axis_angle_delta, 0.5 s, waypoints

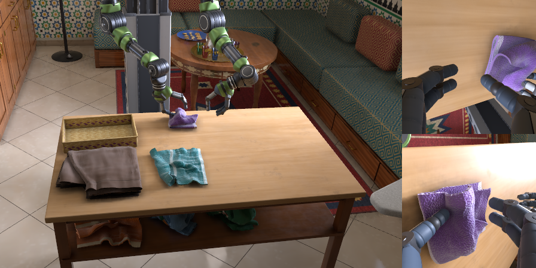R 401 79 57, 9 67 -74, 10 73 67, 55, tips 0 -37 146, 12 35 147, -12 36 146. L 465 232 77, -6 -37 -93, -15 -91 38, 32, tips 0 25 145, 12 -24 147, -12 -24 146. Base. Camera 2188 -310 1036, -82 23 -52, 24 97 5

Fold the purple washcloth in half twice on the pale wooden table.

right position: 1.3 -0.4 0.0; rotation: -0.04 0.08 -1.00 1.2; gripper: 5.5; thumb: 0.0 0.0 0.0; index: 0.0 0.0 0.0; middle: 0.0 0.0 0.0
left position: 1.6 -0.5 0.0; rotation: -0.08 0.05 -1.00 0.8; gripper: 3.2; thumb: 0.0 0.0 0.0; index: 0.0 0.0 0.0; middle: 0.0 0.0 0.0
base: -1.0 -0.2 0.9
